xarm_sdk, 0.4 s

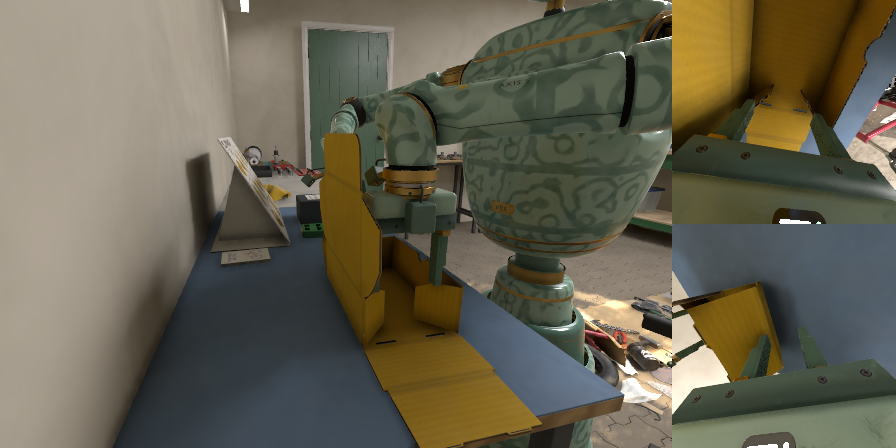R 461 -134 69, 12 54 -83, -18 -81 -56, 40. L 528 151 82, 0 1 -100, -97 24 0, 79. Base. Camera 793 491 278, -41 -87 -27, -90 43 -1
right.set_servo_cartesian([461.0, -134.3, 69.5, -146.2, -0.2, -12.5])
right.set_gripper_position(307)
left.set_servo_cartesian([528.2, 151.5, 82.0, -179.9, 0.4, -103.7])
left.set_gripper_position(610)
base.move(0.0, 0.0, 0.0)

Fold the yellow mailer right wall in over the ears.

right.set_servo_cartesian([464.8, -119.3, 72.1, -146.0, -0.2, -12.6])
right.set_gripper_position(470)
left.set_servo_cartesian([527.5, 151.5, 74.2, -180.3, 0.0, -103.8])
left.set_gripper_position(609)
